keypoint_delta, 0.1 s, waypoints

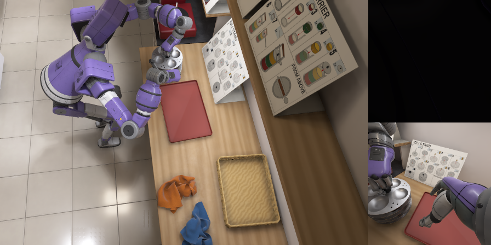R 21 1358 933, -11 91 39, 96 0 27, 52, tips 14 1 125, 15 92 126, 6 44 74, -10 40 66. L -2 1394 1117, 1 100 0, 75 -1 66, 19, tips 15 -23 124, 14 -70 126, 7 -45 63, -10 -42 56. Base. Camera 1551, 6 90 44, 100 -7 0

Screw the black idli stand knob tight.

R500500500504500501496500499t500501500i500500500m500500500r500500500 L500500500502500505498500495t500504500i500495500m500500502r500501502 B500500500
